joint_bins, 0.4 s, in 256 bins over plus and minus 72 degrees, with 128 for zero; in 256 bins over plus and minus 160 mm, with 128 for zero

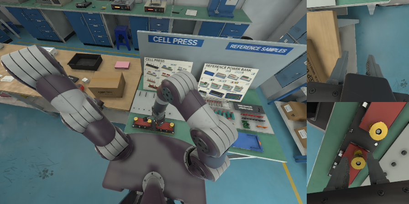R joints -44 26 34 110 -7 11 103, 283 24 911, 1 -2 -100, 78 62 0, 37. L joints 54 34 -7 137 -145 -18 -11, 269 411 989, 15 -10 -98, -96 23 -17, 39. Torso joints 780. Base. Camera 9 14 1641, 52 9 -85, 16 -99 0

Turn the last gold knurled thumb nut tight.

128 131 121 133 127 124 48 101 128 128 128 128 128 128 128 106 128 128 128 128
